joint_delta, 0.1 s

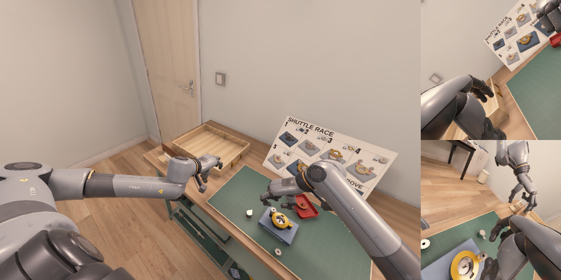R joints 45 27 -39 93 77 -82 -46, 543 9 905, 0 -1 -100, -17 99 -1, 18, tips 17 23 108, 26 70 109, 6 44 74, -13 40 67. L joints 9 83 -41 125 3 -36 73, 550 280 925, 34 4 -94, -92 21 -32, 69, tips 16 -4 124, 27 -89 125, 6 -89 125, -13 -40 67. Torso joints 668. Camera 127 44 1440, 71 41 -57, 50 -87 0

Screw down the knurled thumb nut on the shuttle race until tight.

R500500500499501500500512t499488512i502516513m500505522r500500499 L500500500500500500500501t500500500i500500500m500500500r500500500
